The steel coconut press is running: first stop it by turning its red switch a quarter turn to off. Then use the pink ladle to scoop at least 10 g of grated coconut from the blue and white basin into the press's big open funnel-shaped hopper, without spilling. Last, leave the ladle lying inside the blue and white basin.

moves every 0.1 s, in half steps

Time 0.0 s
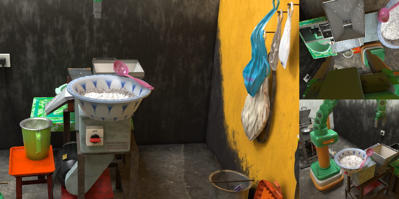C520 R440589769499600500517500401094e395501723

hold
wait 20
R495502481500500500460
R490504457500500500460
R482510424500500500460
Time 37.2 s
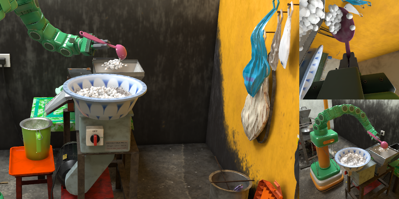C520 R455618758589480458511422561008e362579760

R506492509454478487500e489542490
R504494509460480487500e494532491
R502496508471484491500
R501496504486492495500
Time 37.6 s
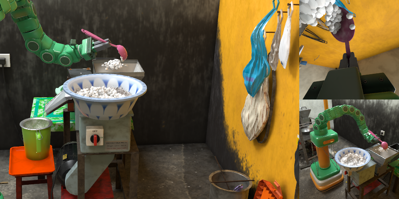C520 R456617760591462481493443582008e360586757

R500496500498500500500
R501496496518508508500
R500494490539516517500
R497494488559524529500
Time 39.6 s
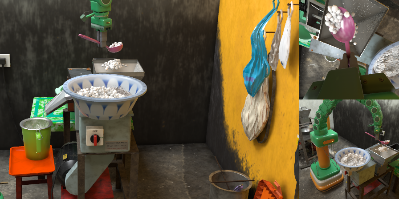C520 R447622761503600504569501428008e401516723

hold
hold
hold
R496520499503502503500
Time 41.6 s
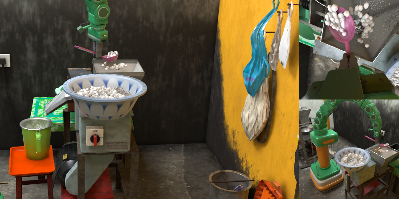C520 R440636765497599513566511426008e403523723

R485548487
R497516497
R500466490
R509460453
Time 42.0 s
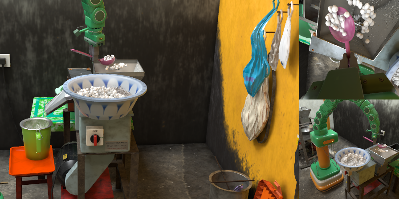C520 R438638762497599512566511426008e403523723

R519486417
R514524439
R505546478
R499514496
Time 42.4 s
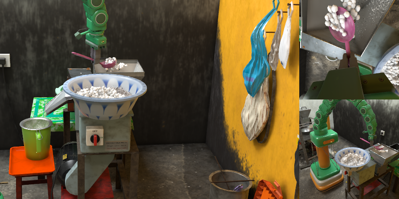C520 R440641751496599512566512426008e407523715

R506464501
R538460513
R567486523
R554524518
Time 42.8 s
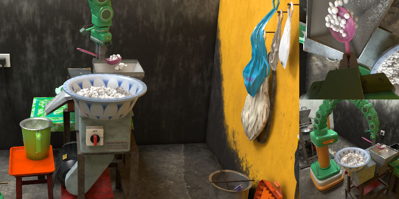C520 R448636754496599512566511426008e410522716

R517550504
R502512501
R500462500
R500448500
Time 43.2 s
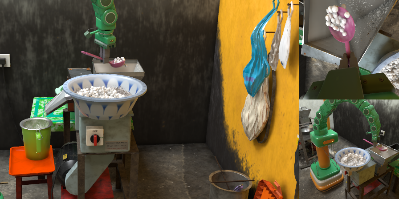C520 R450638754497599512566511426008e412524716

R498456499503500497500
R493456496510500491500
R488450495515500486500
R488456495513500485500
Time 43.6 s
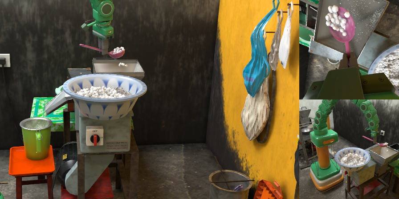C520 R449627753503598519567512427008e406515710

R493470496509500487500
R495486497507500494500
hold
hold
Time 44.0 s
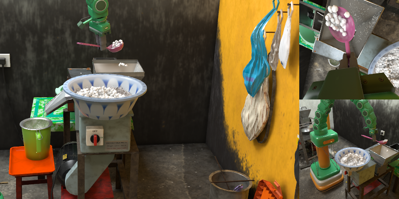C520 R448623753508597524568512427008e403511706

hold
hold
hold
R503498485
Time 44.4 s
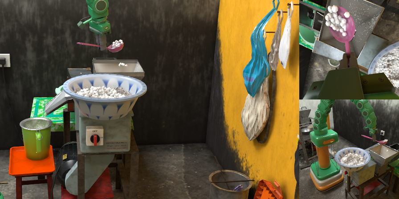C520 R448623753508597524568512427008e403511707

R504498466
R506500441
R507502418
R509506403500500500500
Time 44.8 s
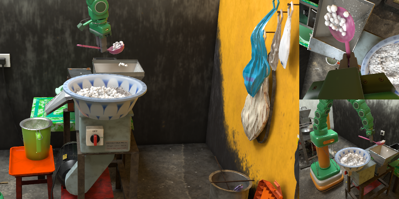C520 R449623741508597525568513428008e405509696

R510508399501496498500
R514512396503494495500
R513518394503492495500
R516526395505490495500
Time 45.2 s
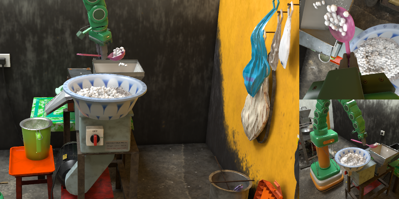C520 R452626718510596528571513431008e409509675

R516532397505488495500
R515544402505488495500
R515554408505490495500
R514566422505492495500
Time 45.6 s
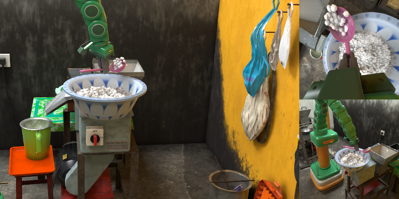C520 R456636697511594534577513438008e416517650

R512574438503492495500
R509572459501494498500
R503562479
R500546490500500498500
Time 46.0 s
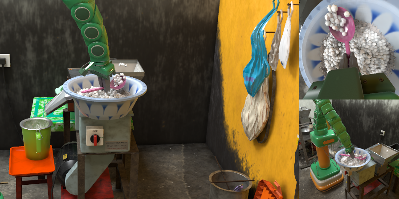C520 R457651687511593536580513442008e422531639

R499530494
R499518496
R500512498
hold
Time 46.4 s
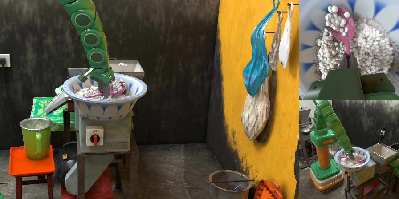C520 R457656686511593535580513442009e424534639

R500504500
hold
hold
R500504500502500500521
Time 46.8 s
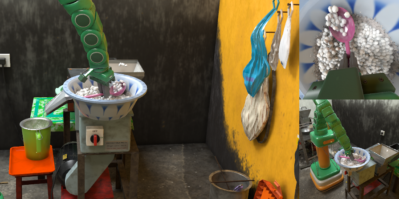C520 R457656686511593535580513441008e424535639

hold
R500502500
hold
hold
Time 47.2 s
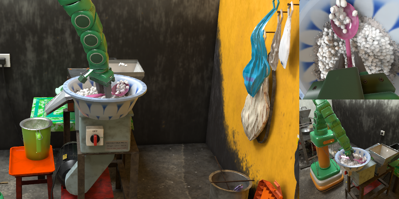C520 R457656686511593536580513442029e424535638

hold
R500498498
R499492496
R499482494
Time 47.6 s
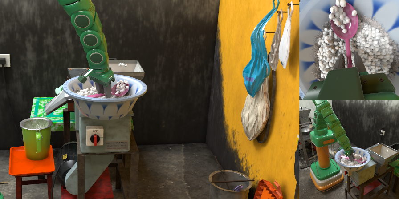C520 R457656686511593536580513442029e424535638

R496466491
R491452488500500500530
R483436488
R473426490
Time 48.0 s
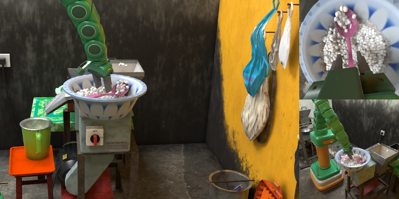C520 R455645683512592536580512441051e418526635

R465420492
R459416493
R457420494
R462430495
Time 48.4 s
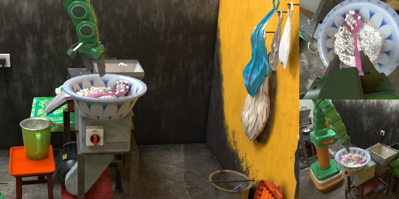C520 R447628682512592536580512441059e405511633

R470450495
R481470496
R492488500
R498498500
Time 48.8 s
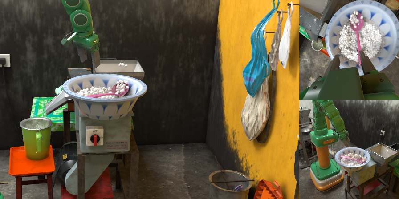C520 R443620681512592536580513441059e399505632

hold
hold
hold
hold
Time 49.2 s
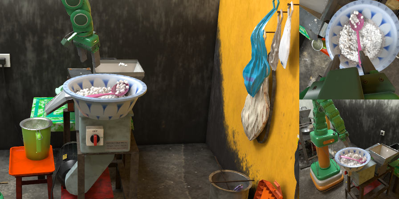C520 R443620681512592536580513442059e399505632

hold
hold
hold
hold
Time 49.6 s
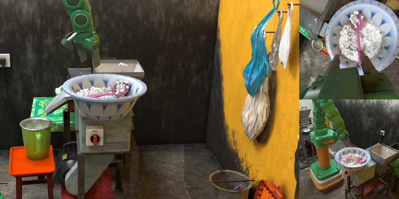C520 R443620681511593536580513442059e399505632

hold
hold
hold
hold
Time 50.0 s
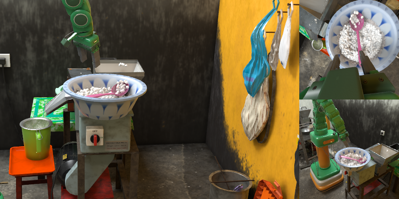C520 R443620681511593536580513442059e399505632

hold
hold
hold
hold
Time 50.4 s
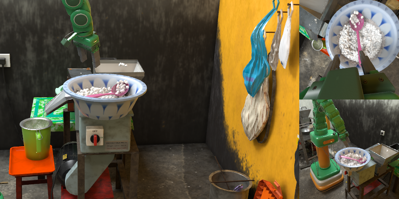C520 R443620681511593536580513442059e399505632

done
